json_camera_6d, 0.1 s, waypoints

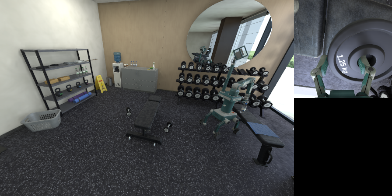R 2081 118 2309, -4 90 44, -2 -44 90, 52. Base. Camera 1642, 3 -90 -44
{"arm": {"position": [2.081, 0.118, 2.309], "rotation": [-0.999, -0.025, -0.032, -0.018, -0.442, 0.897], "gripper": 0.052}, "base": [0.000, 0.000, 0.000]}

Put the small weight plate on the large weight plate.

{"arm": {"position": [2.077, 0.090, 2.290], "rotation": [-0.994, 0.010, -0.107, -0.100, -0.450, 0.887], "gripper": 0.042}, "base": [0.000, 0.000, 0.000]}
